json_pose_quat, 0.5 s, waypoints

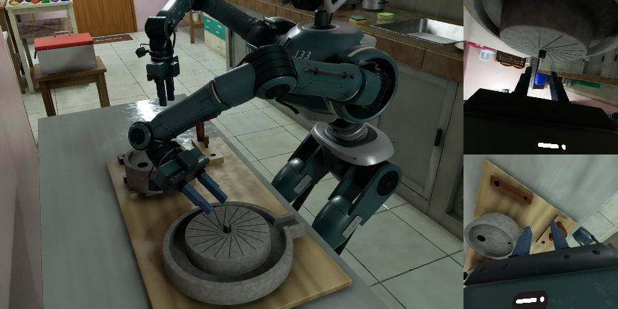R 431 -190 189, 0 0 -100, -70 -72 0, 37. L 475 313 147, -43 76 -49, -87 -49 1, 35. Base. Camera 702 971 637, -33 -81 -48, -92 39 -3
{"right": {"position": [0.431, -0.190, 0.189], "rotation": [0.000, -0.926, 0.377, 0.001], "gripper": 0.037}, "left": {"position": [0.475, 0.313, 0.147], "rotation": [0.255, -0.742, 0.439, 0.438], "gripper": 0.035}, "base": [0.000, 0.000, 0.000]}

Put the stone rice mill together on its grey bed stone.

{"right": {"position": [0.453, -0.054, 0.151], "rotation": [0.002, -0.873, 0.487, 0.002]}, "left": {"position": [0.521, 0.196, 0.148], "rotation": [0.144, -0.828, 0.478, 0.257], "gripper": 0.038}}
